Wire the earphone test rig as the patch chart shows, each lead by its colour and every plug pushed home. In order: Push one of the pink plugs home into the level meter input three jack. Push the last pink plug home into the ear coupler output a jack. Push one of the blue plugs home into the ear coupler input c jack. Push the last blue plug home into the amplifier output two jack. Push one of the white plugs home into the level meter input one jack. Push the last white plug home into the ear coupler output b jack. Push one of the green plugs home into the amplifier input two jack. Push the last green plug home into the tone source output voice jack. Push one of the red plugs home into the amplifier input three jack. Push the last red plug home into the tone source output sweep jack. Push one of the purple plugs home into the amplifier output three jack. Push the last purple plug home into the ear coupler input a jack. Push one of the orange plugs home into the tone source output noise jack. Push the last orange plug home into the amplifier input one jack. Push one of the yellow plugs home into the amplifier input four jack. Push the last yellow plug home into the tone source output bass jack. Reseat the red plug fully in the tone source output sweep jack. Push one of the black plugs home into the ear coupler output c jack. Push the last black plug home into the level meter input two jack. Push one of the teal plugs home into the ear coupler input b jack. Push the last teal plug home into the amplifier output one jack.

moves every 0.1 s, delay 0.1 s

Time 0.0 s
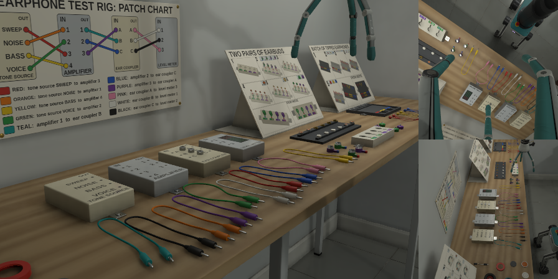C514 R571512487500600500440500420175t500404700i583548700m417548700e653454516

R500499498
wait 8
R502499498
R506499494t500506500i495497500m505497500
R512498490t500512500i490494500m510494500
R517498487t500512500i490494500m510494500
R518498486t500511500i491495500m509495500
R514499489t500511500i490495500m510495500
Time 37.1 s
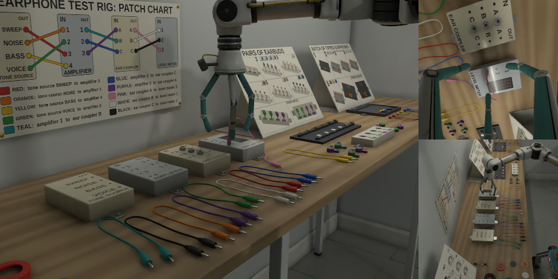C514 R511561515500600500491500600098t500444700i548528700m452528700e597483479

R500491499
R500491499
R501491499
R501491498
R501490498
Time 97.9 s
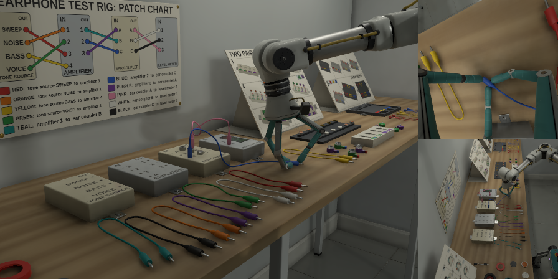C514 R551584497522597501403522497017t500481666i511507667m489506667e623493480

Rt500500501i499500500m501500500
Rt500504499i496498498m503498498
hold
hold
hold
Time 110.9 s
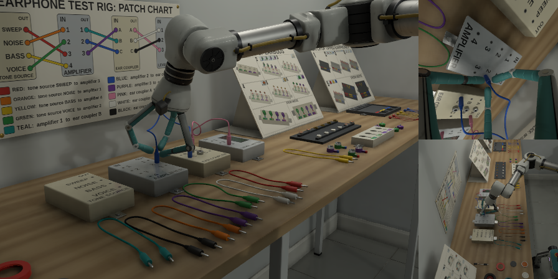C514 R468570476471593524429462560019t500485666i514507666m485508666e579494474

hold
Rt500500501i499500501m501500501
Rt500504501i496498501m504498501
Rt500505500
Rt500505500i495498500m505498500
Rt500505500i495498500m505498500
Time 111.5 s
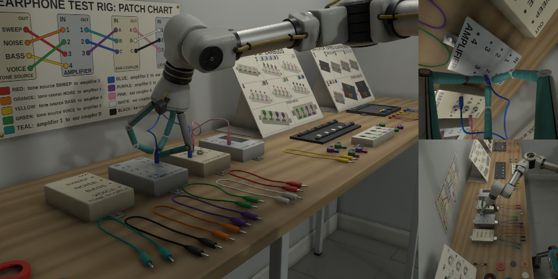C514 R468570476472593524429463560014t500487668i512507668m488507668e579494474

Rt500504498i495497497m505497497
Rt500501500i499499500m501499500
Rt500502499i497498498m503498498
Rt500504498i494497497m506497497
Rt500506496i492496495m508496495
Rt500504498i493496496m507496496
Ri494497497m506497497
Rt500503499i495497497m505497497
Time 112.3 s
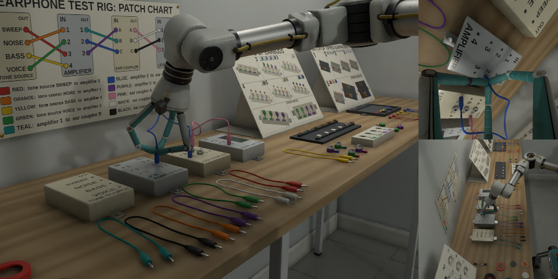C514 R468570476472593524429463560003t500493666i507504667m493504667e579494474

Rt500502499i495498498m505497498
Ri496498498m504498498
R501500499
R501502499t500501500
R501505499i497498498m503498498
R501508498i497498499
R501511498
R501513498t500501500i496498499m504498499
R501515499t500502499i495497498m505497498
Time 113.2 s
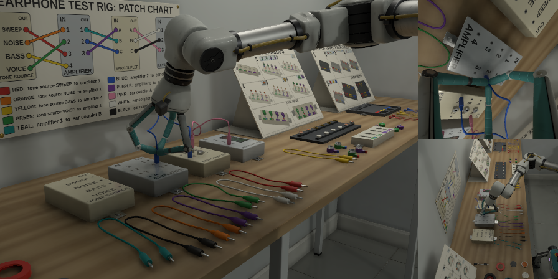C514 R468570476471593524429462560003t500494665i508505666m492505666e579494474

R501516499t500501500
hold
R501515499
hold
hold
hold
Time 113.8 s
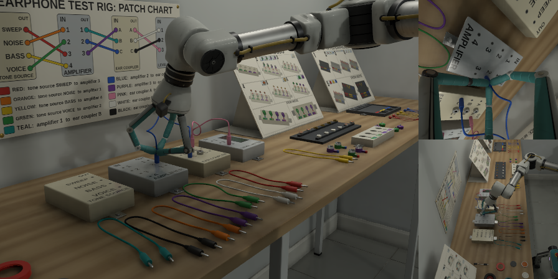C514 R468571475471593524429462560003t500495664i508506665m492507665e579495474

R502515499
R502516499
hold
hold
R502517499
hold
hold
R502518499
hold
hold
R503518499
hold
R503518498
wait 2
R503517498
R503516498t500497503i498496502m502496502
R503515498t500492504i502498503m498498503
R503513499t500489504i505500503m495500503
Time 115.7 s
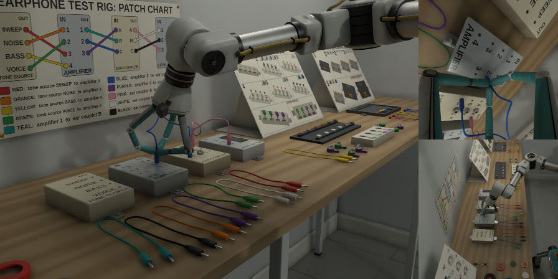C514 R468571475471592524429462560007t500493665i508508664m491508664e579495474

R502510499t500491502i506500504m495500503
R499495500t500496501m497501501
R500489499t500496502
R499487499
R498487499i499500500
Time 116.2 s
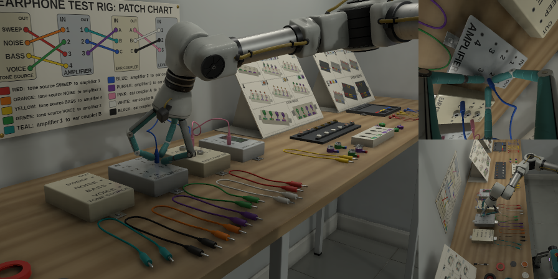C514 R469573476472593524429463560019t500484668i514508668m486508668e579496474

R498489499t500501500
Rt500501500
R499496499
hold
hold
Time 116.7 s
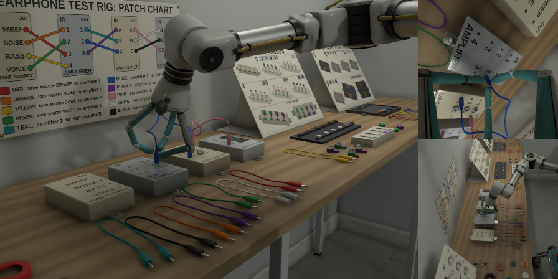C514 R468570476472593524429463560018t500485668i513508668m486508668e579494474

hold
Rt500503500i497498500m503499500
Rt500505500i496497500m504498500
Rt500505500i496497500m504497500
Rt500504500i497498500m504497500
Rt500504497i494497497m505497497
Rt500508494i489494493m510495493
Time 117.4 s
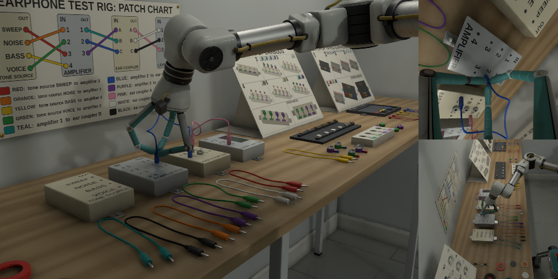C514 R468570476472593524429463560007t500491668i509505668m491505668e579494474

Rt500500501i499500500m501500500
Rt500498502i499500500
Rt500500501i496498499m503499499
Rt500504498i493496496m507497496
Rt500503498i494497497m505497497
R501501499t500501500i495498498m504498498e500498500
R501502499i496498499m503499499
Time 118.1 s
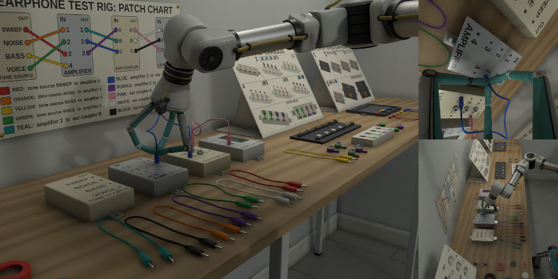C514 R468570476472593524429463560003t500494666i508504667m492504667e579494474

R501505499
R501508498
R501511498t500500501i497499499
R501514498m502499499
R501515499t500499501
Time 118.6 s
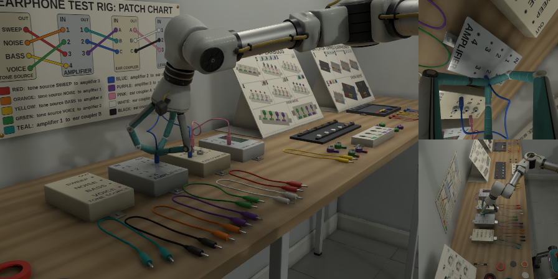C514 R468570475471593524429462560003t500495666i507505667m492505667e579494474

R501516499t500499500i496497499m504497499
Rt500501500i494495499m506496499
hold
R501515499
Rt500500501
hold
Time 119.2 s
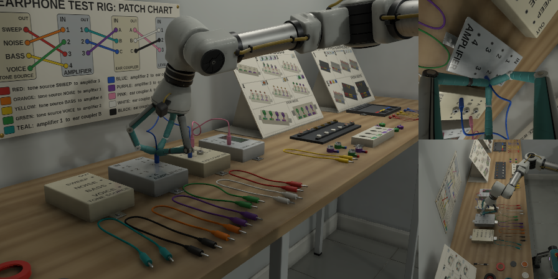C514 R468571475471592524429462560003t500495664i508506665m492506665e579495474

hold
hold
R502516499
hold
R502517499
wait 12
R502516499t500499501i495496500m505496500
R502515499t500495502i500498501m501498501
R502514499t500491503i504501502m497501502
R502512499t500490504i506501503m495501503
R502508499t500494502i505501504m494501505
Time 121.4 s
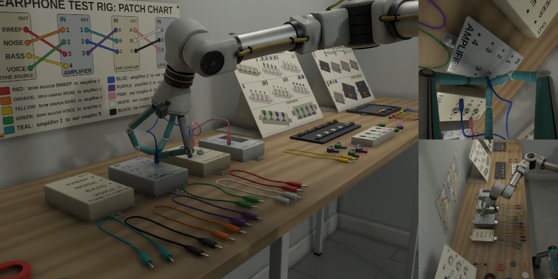C514 R468573475472593524429463560012t500489666i511507666m490507665e579495474

R499493500i503501502m497501502
R500489499i501501500m499501500
R499487498m501500500
R499488498
R499490498i499500500
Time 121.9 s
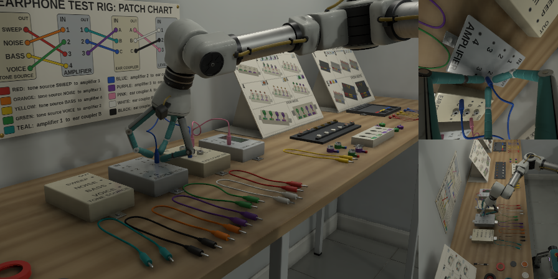C514 R468572476472593524429463560019t500485668i514508667m486508668e579495474

R500494499
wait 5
R500500498
hold
hold
Rt500505500i496497500m505497500
hold
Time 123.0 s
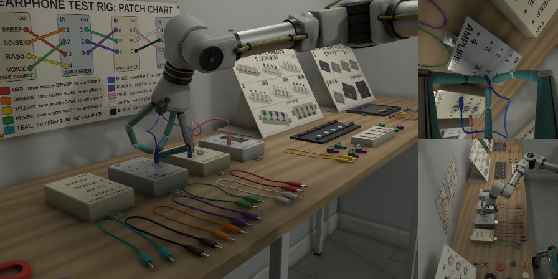C514 R468570476472593524429463560017t500485668i513508667m487508668e579494474

Rt500505500i496497500m505497500
Rt500502499i498499499m502499499
Rt500506496i493496496m507496495
Rt500510493i488494492m512493491
Rt500508495i489494493
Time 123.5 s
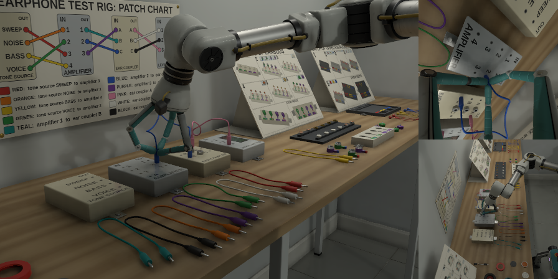C514 R468570476472593524429463560003t500494665i508504666m492504667e579494474

Rt500505498i491496495m509495495
Rt500503499i493496496m508496496
hold
R500500499i493496496
R500502499
R501504499
R501507498i494497497m507496497
R501510498
R501513498t500502500
